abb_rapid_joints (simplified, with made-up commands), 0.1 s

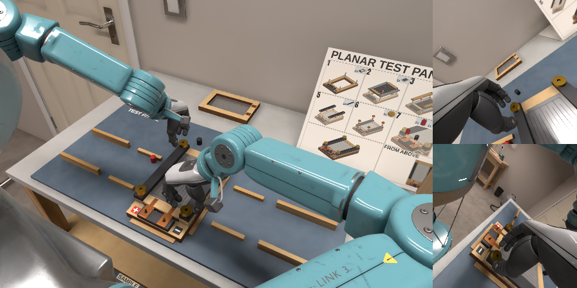R joints 105 46 -102 123 100 -46 -18, 384 -71 84, 0 0 -100, 0 100 0, 32, tips 15 23 124, 24 71 126, 6 70 126. L joints 121 15 -118 101 68 -70 105, 547 54 102, 0 0 -100, -98 -21 0, 32, tips 16 -23 124, 24 -70 126, 6 -70 125. Torso joints 268. Base. Camera 64 -313 614, 66 35 -67, 47 -88 0
T_ROB_R: MoveAbsJ [104.6,45.6,-101.8,122.6,100.2,-45.6,-18.4], v10, fine, tool0;
T_ROB_R: g_MoveTo 32.1;
T_ROB_R: Set_thumb [15.4,23.3,124.1];
T_ROB_R: Set_index [23.5,70.5,125.5];
T_ROB_R: Set_middle [6.2,70.3,125.5];
T_ROB_L: MoveAbsJ [120.8,14.6,-117.8,101.2,68.2,-70.4,104.9], v10, fine, tool0;
T_ROB_L: g_MoveTo 31.9;
T_ROB_L: Set_thumb [15.6,-23.2,124.3];
T_ROB_L: Set_index [24.2,-70.1,125.6];
T_ROB_L: Set_middle [6.1,-70.1,125.2];
Set_torso [267.5];
Set_base [0.0,0.0,0.0];

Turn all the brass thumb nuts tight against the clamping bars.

T_ROB_R: MoveAbsJ [103.1,45.4,-102.7,122.4,98.1,-44.5,-18.3], v100, fine, tool0;
T_ROB_R: g_MoveTo 32.0;
T_ROB_R: Set_thumb [15.6,23.4,124.1];
T_ROB_R: Set_index [23.5,70.4,125.5];
T_ROB_R: Set_middle [6.1,70.7,125.5];
T_ROB_L: MoveAbsJ [118.3,10.1,-117.4,93.4,71.1,-75.8,110.8], v400, fine, tool0;
T_ROB_L: Set_thumb [15.5,-23.2,124.3];
T_ROB_L: Set_index [24.2,-69.8,124.9];
T_ROB_L: Set_middle [5.6,-69.7,125.1];
